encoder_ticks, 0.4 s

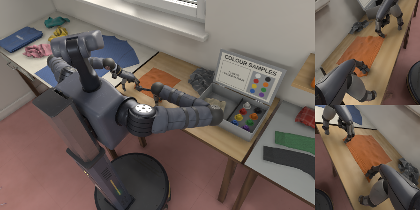R joints 64 36 -89 129 38 -74 70, 384 -20 20, -14 4 -99, 88 47 -10, 60, tips 15 10 125, 23 84 125, 6 85 125, -10 41 66, -21 39 59. L joints 46 73 -67 130 62 -51 22, 389 212 20, -14 -3 -99, -78 61 9, 60, tips 15 -9 125, 23 -84 126, 6 -85 125, -10 -40 66, -21 -39 59. Torso joints 601. Base. Camera -259 -649 1006, 47 47 -75, 61 -79 -11
2781,2453,1030,3514,2480,1201,2847,60,15,10,125,23,84,125,6,85,125,-10,41,66,-21,39,59,2570,2883,1281,3527,2757,1471,2302,60,15,-9,125,23,-84,126,6,-85,125,-10,-40,66,-21,-39,59,601,0,0,2048

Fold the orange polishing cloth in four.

2794,2453,1043,3521,2504,1186,2846,58,15,11,124,23,83,125,6,84,125,-10,41,66,-21,39,59,2583,2890,1292,3539,2774,1451,2310,54,15,-11,125,23,-83,126,6,-82,125,-10,-40,66,-21,-39,59,601,0,0,2048
